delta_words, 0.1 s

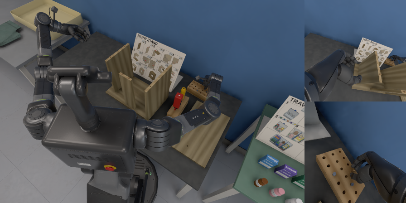R 390 988 811, 0 100 0, 19 0 98, 15, tips 15 32 125, 24 62 126, 7 61 125, -10 40 66, -22 40 59. L -408 654 905, 72 58 -37, -27 -25 -93, 44, tips 15 -17 124, 21 -77 126, 4 -76 125, -13 -77 122, -28 -79 109. Base. Camera 1050, 0 83 56, 100 0 0

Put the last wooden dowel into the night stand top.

R right 1 down 2 tipaway 0t500500500i500500500m500500500r500500500l500500500 L right 0t500500500i501500500m500500500r500499500l500500500 B500500500
